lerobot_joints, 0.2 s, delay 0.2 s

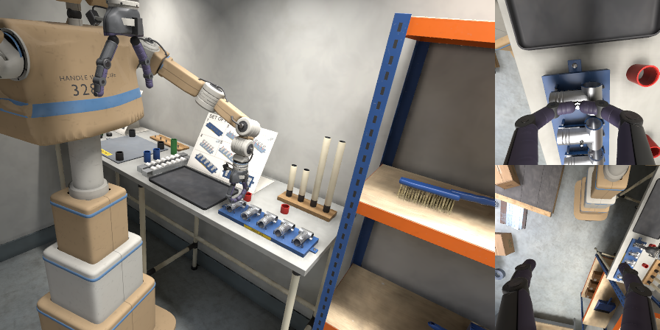R joints 149 12 -121 86 -84 58 61, 364 -188 541, 0 0 -100, 0 100 0, 126, tips 0 -74 146, 0 74 147. L joints 61 20 -77 39 -69 -18 -5, 450 296 47, -1 0 -100, 30 95 0, 5, tips 0 11 129, 0 -10 130. Torso joints 697. Base. Camera 846 -717 670, -31 87 -39, 92 38 10
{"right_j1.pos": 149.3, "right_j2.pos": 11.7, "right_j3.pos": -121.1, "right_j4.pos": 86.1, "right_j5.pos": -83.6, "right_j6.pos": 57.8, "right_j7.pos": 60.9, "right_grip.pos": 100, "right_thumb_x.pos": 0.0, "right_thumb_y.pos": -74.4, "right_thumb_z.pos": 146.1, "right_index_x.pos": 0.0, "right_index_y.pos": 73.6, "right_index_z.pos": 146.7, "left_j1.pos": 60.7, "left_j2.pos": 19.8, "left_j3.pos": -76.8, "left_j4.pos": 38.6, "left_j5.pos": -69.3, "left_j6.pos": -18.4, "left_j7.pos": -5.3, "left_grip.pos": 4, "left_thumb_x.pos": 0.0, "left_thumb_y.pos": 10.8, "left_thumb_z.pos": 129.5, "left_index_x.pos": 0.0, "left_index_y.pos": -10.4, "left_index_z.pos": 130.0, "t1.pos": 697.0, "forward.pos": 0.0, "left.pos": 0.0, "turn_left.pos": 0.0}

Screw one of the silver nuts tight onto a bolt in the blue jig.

{"right_j1.pos": 149.3, "right_j2.pos": 11.6, "right_j3.pos": -121.1, "right_j4.pos": 86.1, "right_j5.pos": -83.7, "right_j6.pos": 57.9, "right_j7.pos": 60.9, "right_grip.pos": 100, "right_thumb_x.pos": 0.0, "right_thumb_y.pos": -74.4, "right_thumb_z.pos": 146.1, "right_index_x.pos": 0.0, "right_index_y.pos": 73.6, "right_index_z.pos": 146.8, "left_j1.pos": 65.4, "left_j2.pos": 19.8, "left_j3.pos": -93.2, "left_j4.pos": 42.2, "left_j5.pos": -65.3, "left_j6.pos": -7.0, "left_j7.pos": -44.0, "left_grip.pos": 0, "left_thumb_x.pos": 0.0, "left_thumb_y.pos": 4.9, "left_thumb_z.pos": 125.9, "left_index_x.pos": 0.0, "left_index_y.pos": -0.6, "left_index_z.pos": 124.8, "t1.pos": 696.9, "forward.pos": 0.1, "left.pos": 0.0, "turn_left.pos": 0.0}
